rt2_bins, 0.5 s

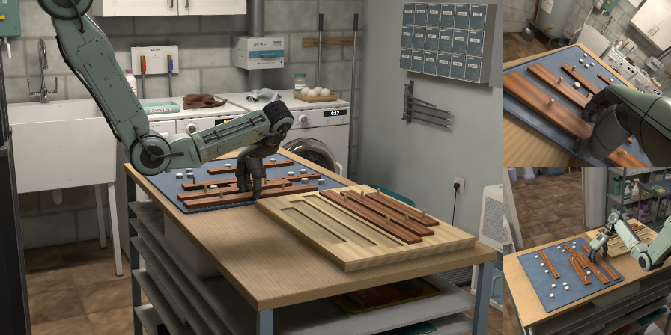R 552 141 26, 1 0 -100, -11 99 0, 46, tips 20 23 149, 31 89 150, 8 88 149, -13 49 80. Base. Camera 27 -1492 568, 30 92 -27, 95 -31 0

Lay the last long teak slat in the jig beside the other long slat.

0 126 128 126 128 128 128 162 128 131 128 128 124 128 129 126 128 128 128 128 128 128 128
